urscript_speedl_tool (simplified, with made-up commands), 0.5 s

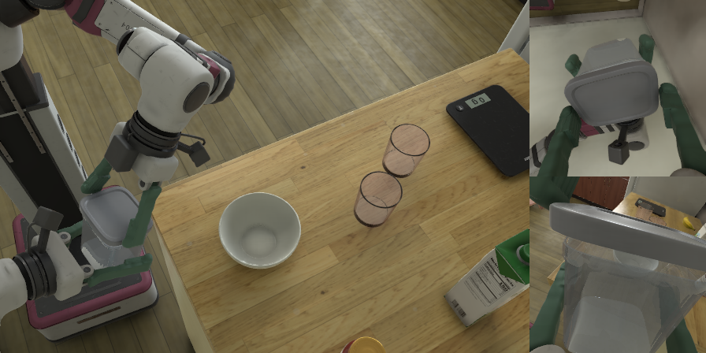R -178 696 324, 70 41 58, 64 -1 -76, 89. L -178 615 327, -46 78 -41, 65 -2 -76, 92. Camera 888, 4 84 53, 100 -5 0

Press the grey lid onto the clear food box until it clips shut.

right: speedl(in_tool([0.000, 0.000, 0.000, 0.00, 0.00, 0.00]), a=5)
right: rq_move(87)
left: speedl(in_tool([0.006, 0.002, 0.020, 0.00, 0.00, 0.00]), a=5)
left: rq_move(56)
